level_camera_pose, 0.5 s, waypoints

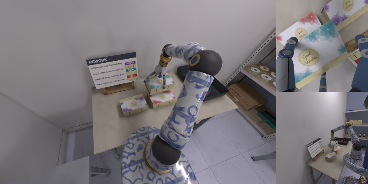R 140 584 573, -18 98 -8, -72 -8 69, 142, tips 0 -80 148, 82 48 138, -63 43 147. Base. Camera 775, 0 78 62, 100 0 0
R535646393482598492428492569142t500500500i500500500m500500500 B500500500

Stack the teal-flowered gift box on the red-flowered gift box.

R536646394482598492428492569137t500510503m510487503
